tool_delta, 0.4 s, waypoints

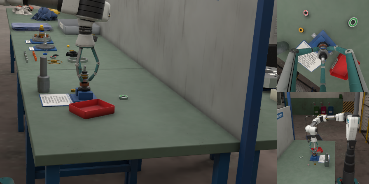R -215 511 2013, 0 100 0, 56 0 -83, 31, tips 0 -21 198, 19 11 199, -19 11 199. Base. Camera 610, 1 27 96, 100 -5 0

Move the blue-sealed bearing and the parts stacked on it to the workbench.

R500500472500500500485t500526491i466480485m533480485 B500500500
